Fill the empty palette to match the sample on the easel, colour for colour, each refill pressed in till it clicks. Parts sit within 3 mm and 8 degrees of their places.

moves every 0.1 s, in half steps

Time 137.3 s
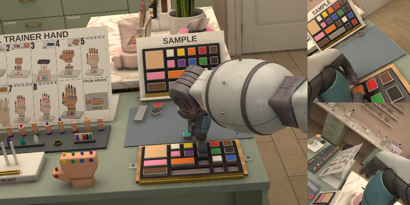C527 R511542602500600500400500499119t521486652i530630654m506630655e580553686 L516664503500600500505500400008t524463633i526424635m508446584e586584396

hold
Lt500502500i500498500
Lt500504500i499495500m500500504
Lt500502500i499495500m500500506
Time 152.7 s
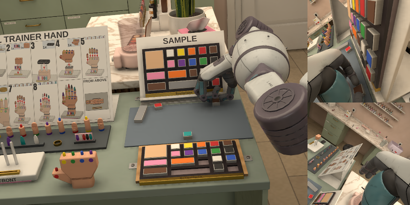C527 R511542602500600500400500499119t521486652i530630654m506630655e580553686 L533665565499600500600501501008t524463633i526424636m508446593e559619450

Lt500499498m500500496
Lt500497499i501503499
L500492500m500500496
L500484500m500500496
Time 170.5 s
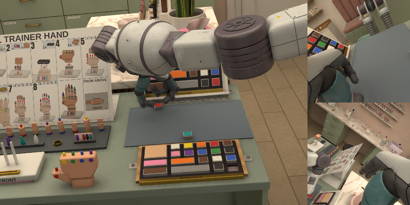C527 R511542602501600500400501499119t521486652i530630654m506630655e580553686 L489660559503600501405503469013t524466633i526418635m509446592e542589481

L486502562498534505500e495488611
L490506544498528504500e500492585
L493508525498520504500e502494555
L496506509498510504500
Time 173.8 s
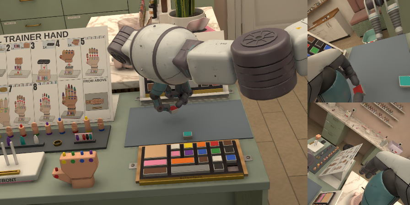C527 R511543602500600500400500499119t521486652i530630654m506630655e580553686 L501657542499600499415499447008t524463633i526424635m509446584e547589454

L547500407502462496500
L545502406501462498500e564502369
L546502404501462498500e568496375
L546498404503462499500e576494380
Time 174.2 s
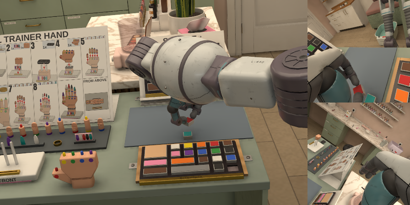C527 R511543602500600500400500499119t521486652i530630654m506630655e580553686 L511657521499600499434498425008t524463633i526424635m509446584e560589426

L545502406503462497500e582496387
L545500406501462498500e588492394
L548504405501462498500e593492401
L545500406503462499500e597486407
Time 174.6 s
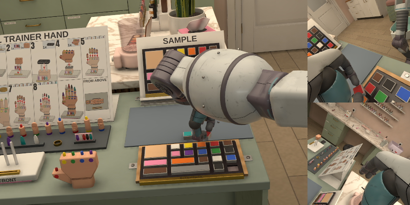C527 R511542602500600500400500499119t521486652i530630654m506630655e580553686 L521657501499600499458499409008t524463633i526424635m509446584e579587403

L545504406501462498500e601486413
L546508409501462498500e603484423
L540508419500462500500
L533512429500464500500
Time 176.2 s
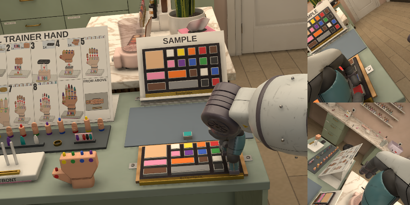C527 R511542602500600500400500499119t521486652i530630654m506630655e580553686 L533664476500600500497500400008t524464633i526424635m509445583e611584381

Lm500501501
Lt500502500i500498500
hold
Lt500503500i499496500
Li499496500
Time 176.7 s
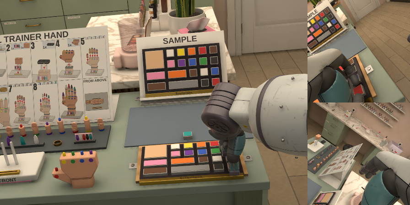C527 R511542602500600500400500499119t521486652i530630654m506630655e580553686 L533664476500600500497500400012t524466633i526421635m509446584e611584381

Lt500501500i499496500
Li499497500
L500498500
L501492503506500501500
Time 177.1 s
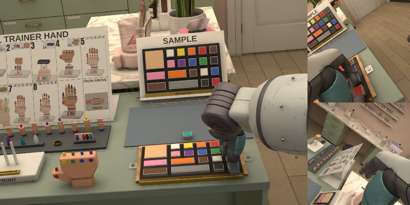C527 R511542602500600500400500499119t521486652i530630654m506630655e580553686 L533664476500600500497500400014t524467633i526418635m509446584e611584381

L499486506513500499500m500500502
L499490517518500499500t500499500m500500505
L500498526520500500500m500500506
L502518520513500499500m500499506e497510503
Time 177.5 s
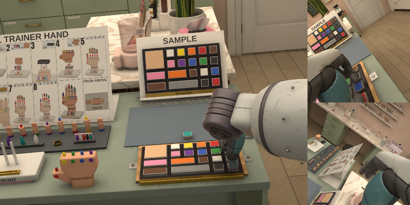C527 R511542602500600500400500499119t521486652i530630654m506630655e580553686 L534662481501599513497513401014t524466633i526418635m509446589e612585380

L501534507
L500526500
L501522503m500500501
hold
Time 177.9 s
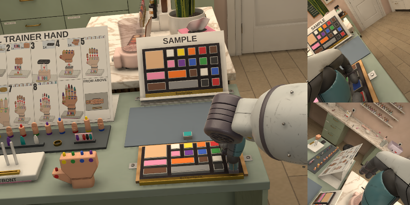C527 R512542602500600500400500499119t521486652i530630654m506630655e580553686 L534664481500599513497513401012t524464630i526418635m509446592e612586381

hold
L500500504t501502504
L500480504t501506505i500497500
L494476499500500500500t501511506i499494500
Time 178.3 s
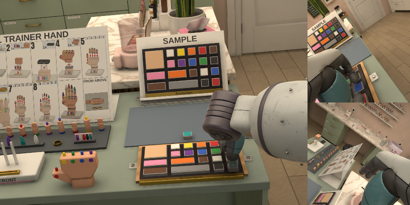C527 R511543602501600500400501499119t521486652i530630654m506630655e580553686 L533662481501599513497513401016t525468634i526416635m509446592e612585380

L483478493t500510502i499491500
L470474485498500499500t499510503i498490505
L454466476496500500500t497508507i498491509
L441458470494500499500t496505507i498495508e472480510
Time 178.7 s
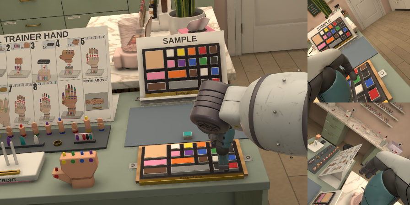C527 R511542602500600500400500499119t521486652i530630654m506630655e580553686 L526655477500599510497510401035t523481641i523404642m509446592e610584381

L433454469492500499500t496503505i499496505
L429448467493500501500t499501502
L432450466493500501500
L432448466493498501500
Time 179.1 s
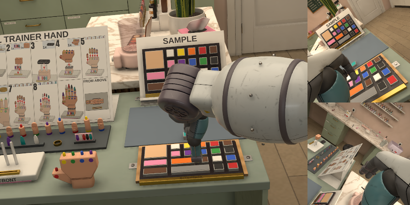C527 R511542602500600500400500499119t521486652i530630654m506630655e580553686 L511644469500600506497506400038t521482644i522401645m509446592e602581385

L434452467493498501500t502500500
L438456471493500501500t501500500e460480522
L448462475492500499500e463478521
L462472481e474484515
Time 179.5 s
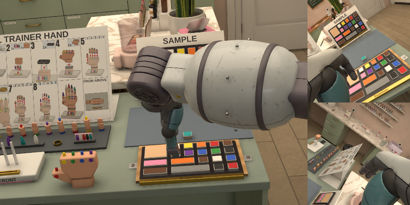C527 R511543602500600500400500499119t521486652i530630654m506630655e580553686 L498635463501600502498502400038t522482644i522401645m509446592e594577389

L478484490496500500500
L491492496
hold
hold
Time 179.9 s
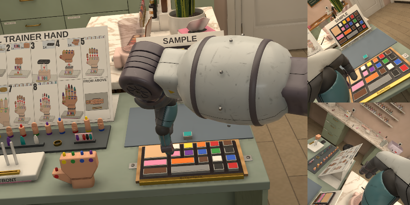C527 R511542602500600500400500499119t521486652i530630654m506630655e580553686 L496634462501600500498500400038t522482644i522401645m509446592e592576390

hold
hold
hold
hold
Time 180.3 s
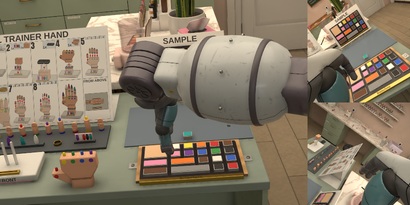C527 R511542602500600500400500499119t521486652i530630654m506630655e580553686 L496634462501600500498500400038t522482644i522401645m509446592e592576390

hold
hold
hold
hold
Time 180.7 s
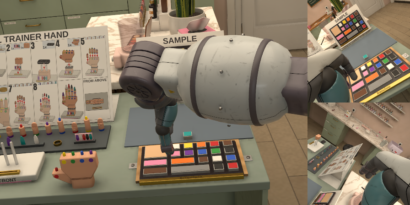C527 R511542602500600500400500499119t521486652i530630654m506630655e580553686 L496634462500600500498500400038t522482644i522401645m509446592e592576390

done
